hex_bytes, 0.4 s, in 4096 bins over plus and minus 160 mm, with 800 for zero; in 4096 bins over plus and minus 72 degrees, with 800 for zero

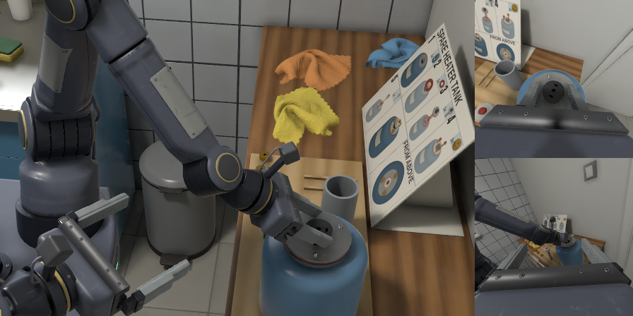R -98 600 537, 70 14 70, 67 21 -71, 110. L 147 786 732, 77 63 12, 16 0 -99, 56. Base. Camera 1773, 1 66 75, 100 -2 0

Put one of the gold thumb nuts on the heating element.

8008008008008008000008937647727667C3889A1F800800800
